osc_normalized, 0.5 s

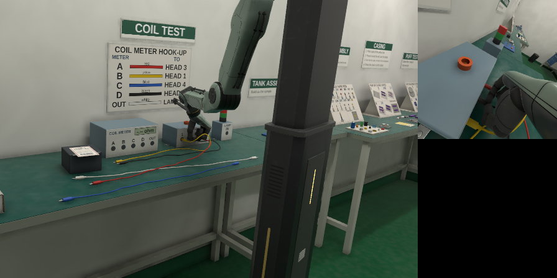R 550 -337 30, 17 7 -98, -20 -97 -11, 0, tips 21 48 128, 26 66 130, 8 54 76, -13 52 67. Base. Camera -567 1073 510, 57 -78 -25, -79 -60 8

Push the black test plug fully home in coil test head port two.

[-0.062, -0.004, -0.011, 0.000, 0.000, 0.000, 1.00, 0.000, 0.000, 0.000, 0.000, 0.000, 0.000, 0.000, 0.000, 0.000, 0.000, 0.000, 0.000, 0.001, 0.000, 0.001]
